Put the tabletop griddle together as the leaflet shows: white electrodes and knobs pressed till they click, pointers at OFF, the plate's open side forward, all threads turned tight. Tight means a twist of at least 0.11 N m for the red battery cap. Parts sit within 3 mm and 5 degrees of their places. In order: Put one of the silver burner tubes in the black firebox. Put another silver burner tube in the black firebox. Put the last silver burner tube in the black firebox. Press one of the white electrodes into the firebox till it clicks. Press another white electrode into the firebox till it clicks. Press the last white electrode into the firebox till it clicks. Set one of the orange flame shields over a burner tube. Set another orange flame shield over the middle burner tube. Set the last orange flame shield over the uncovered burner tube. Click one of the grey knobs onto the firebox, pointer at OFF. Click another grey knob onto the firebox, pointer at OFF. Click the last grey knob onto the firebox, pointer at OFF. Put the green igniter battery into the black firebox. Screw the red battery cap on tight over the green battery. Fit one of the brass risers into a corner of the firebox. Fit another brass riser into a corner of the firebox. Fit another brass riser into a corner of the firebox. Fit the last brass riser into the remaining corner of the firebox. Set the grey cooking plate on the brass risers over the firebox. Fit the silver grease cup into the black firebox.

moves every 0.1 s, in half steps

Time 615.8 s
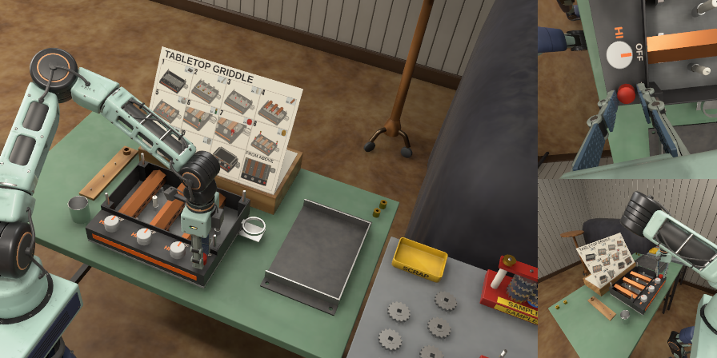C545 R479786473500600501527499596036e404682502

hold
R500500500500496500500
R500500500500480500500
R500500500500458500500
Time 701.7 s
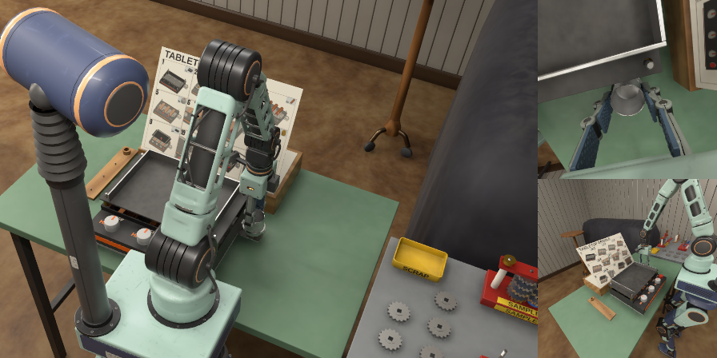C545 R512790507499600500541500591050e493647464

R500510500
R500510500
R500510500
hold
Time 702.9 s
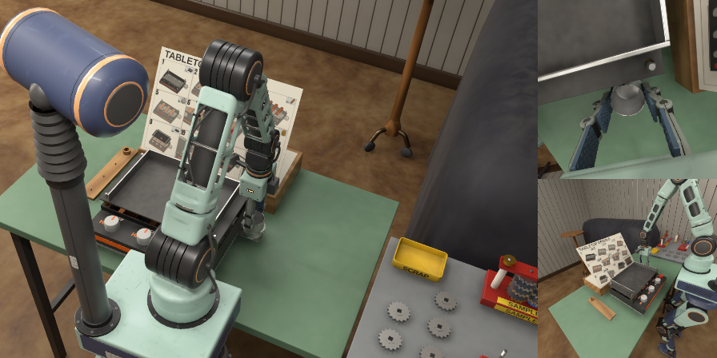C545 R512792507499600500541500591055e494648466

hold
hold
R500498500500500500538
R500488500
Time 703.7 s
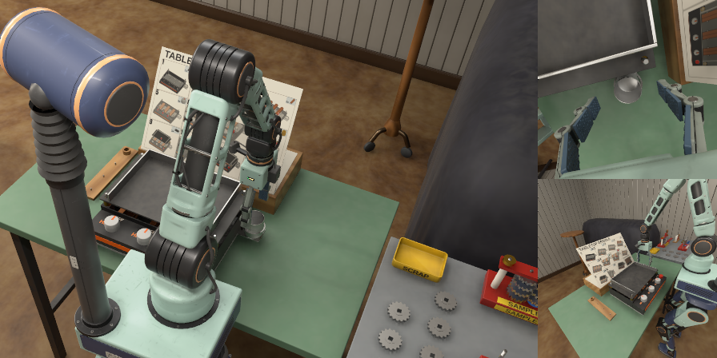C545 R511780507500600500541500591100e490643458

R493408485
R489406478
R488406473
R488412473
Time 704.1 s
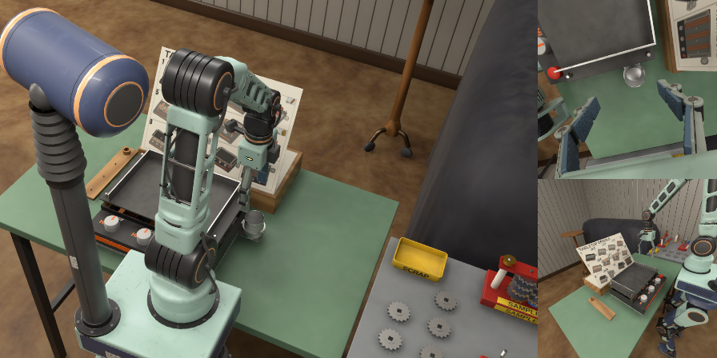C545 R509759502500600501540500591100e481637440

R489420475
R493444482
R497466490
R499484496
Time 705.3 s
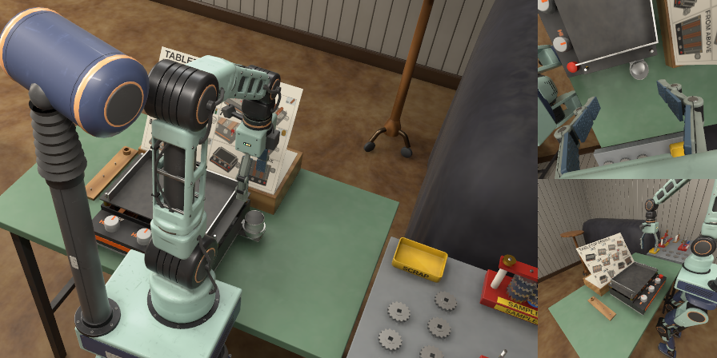C545 R508748499499600500541500591100e476636429

hold
hold
hold
hold
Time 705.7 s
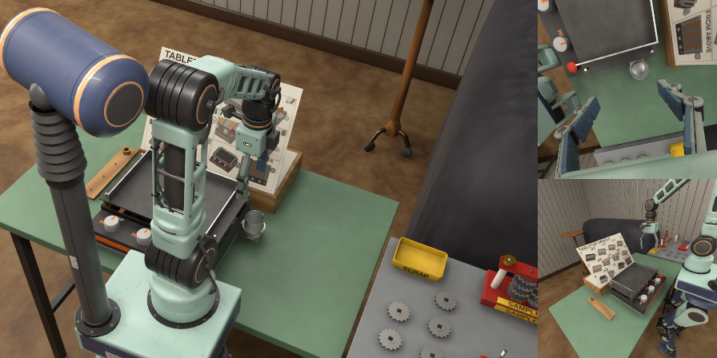C545 R508748499499600500541500591100e476636429

done
